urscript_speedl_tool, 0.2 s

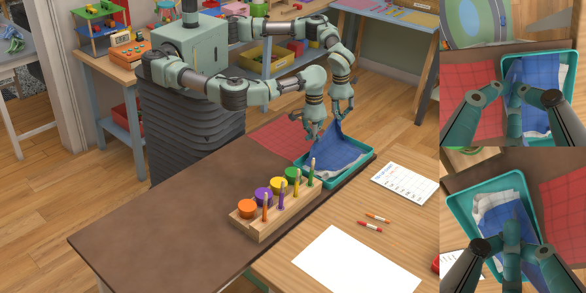R 332 889 1272, 9 99 -9, 10 8 99, 16, tips 0 5 139, -15 1 132, 23 -15 127. L 460 881 1419, 14 99 -1, 93 -13 -35, 0, tips 0 7 147, 7 -5 149, -7 -1 149. Base. Camera 1009, -1 59 81, 100 1 0

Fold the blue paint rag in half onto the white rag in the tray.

speedl(in_tool([-0.048, -0.016, 0.025, 0.03, -0.03, 0.00]), a=5) # right
rq_move(226) # right
set_thumb([0.000, 0.000, 0.000]) # right
set_index([0.000, 0.000, 0.000]) # right
set_middle([0.000, 0.000, 0.000]) # right
speedl(in_tool([-0.013, 0.057, 0.019, -0.03, 0.00, 0.07]), a=5) # left
rq_move(231) # left
set_thumb([0.000, 0.000, 0.000]) # left
set_index([0.000, 0.000, 0.000]) # left
set_middle([0.000, 0.000, 0.000]) # left
set_base([0.000, 0.000, 0.00])
